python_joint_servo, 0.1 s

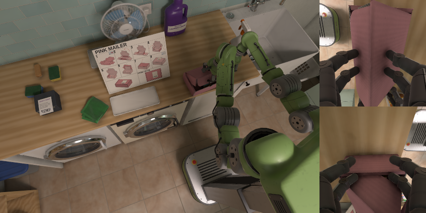R joints -1 17 61 15 51 -114 -144, 603 -132 982, -1 23 -97, -100 -5 0, 60, tips 18 -38 146, 18 38 147, -18 38 147, -18 -38 147. L joints -22 6 66 38 43 -129 -108, 565 14 1043, 13 1 -99, 99 6 13, 47, tips 19 30 146, 18 -33 146, -18 -33 146, -18 30 146. Torso joints 822. Base. Camera 114 508 2021, 34 -14 -93, -33 -94 2
right.servo_j([-0.015, 0.291, 1.069, 0.260, 0.891, -1.996, -2.509])
right.gripper.move(0.060)
right.move_thumb(0.018, -0.038, 0.146)
right.move_index(0.018, 0.038, 0.147)
right.move_middle(-0.018, 0.038, 0.147)
right.move_ring(-0.018, -0.038, 0.147)
left.servo_j([-0.392, 0.111, 1.143, 0.661, 0.751, -2.256, -1.890])
left.gripper.move(0.047)
left.move_thumb(0.019, 0.030, 0.146)
left.move_index(0.018, -0.033, 0.146)
left.move_middle(-0.018, -0.033, 0.146)
left.move_ring(-0.018, 0.030, 0.146)
torso.move(0.822)
base.move(0.000, 0.000, 0.000)

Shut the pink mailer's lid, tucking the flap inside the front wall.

right.servo_j([-0.020, 0.289, 1.051, 0.268, 0.870, -1.975, -2.516])
right.move_thumb(0.018, -0.037, 0.147)
right.move_index(0.018, 0.037, 0.147)
right.move_middle(-0.018, 0.036, 0.148)
right.move_ring(-0.018, -0.040, 0.147)
left.servo_j([-0.417, 0.018, 1.135, 0.786, 0.642, -2.160, -1.937])
left.gripper.move(0.031)
left.move_thumb(0.019, 0.028, 0.145)
left.move_index(0.018, -0.029, 0.145)
left.move_middle(-0.018, -0.028, 0.145)
left.move_ring(-0.018, 0.027, 0.145)
